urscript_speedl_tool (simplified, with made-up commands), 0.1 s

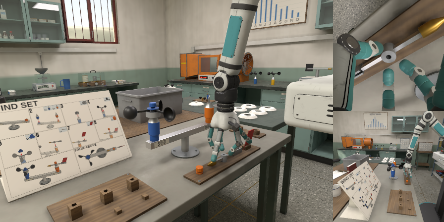R 203 327 752, 0 100 0, -65 0 76, 34, tips 0 -26 145, 112 -37 130, 15 20 146, -14 20 146, -112 -37 130. Base. Camera 380, -1 22 97, 100 3 0

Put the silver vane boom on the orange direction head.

speedl(in_tool([0.004, -0.005, 0.062, 0.00, 0.00, 0.00]), a=5)
rq_move(210)
set_thumb([0.000, 0.053, -0.031])
set_index([-0.015, -0.008, 0.015])
set_middle([-0.028, -0.042, -0.027])
set_ring([0.037, -0.040, -0.025])
set_little([0.011, 0.000, 0.021])
set_base([0.000, 0.000, 0.00])
